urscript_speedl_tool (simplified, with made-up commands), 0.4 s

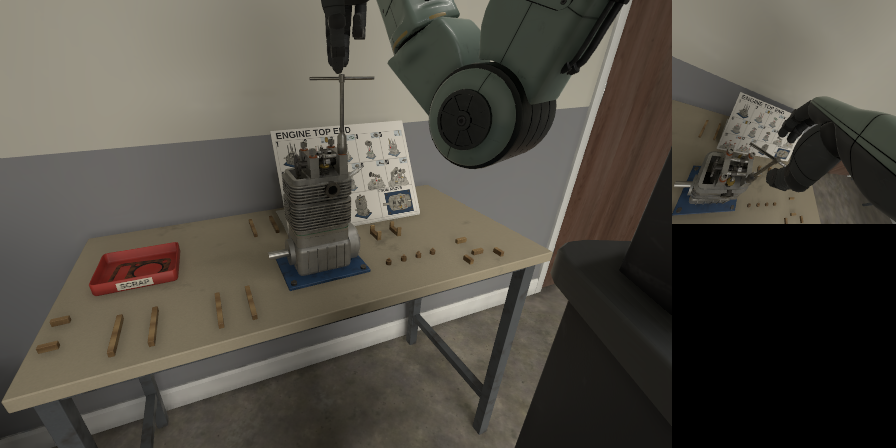R 4 8 687, -2 99 10, 1 -10 99, 60, tips 19 16 149, 30 95 150, 8 96 150, -13 48 79. Base. Camera 1218, -1 45 90, 100 1 0

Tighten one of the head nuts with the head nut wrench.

speedl(in_tool([-0.001, -0.008, 0.000, 0.00, 0.10, -1.28]), a=5)
rq_move(100)
set_thumb([0.000, 0.000, 0.000])
set_index([0.000, 0.003, 0.000])
set_middle([0.000, 0.000, 0.000])
set_ring([0.000, 0.000, 0.000])
set_base([0.000, 0.000, 0.000])
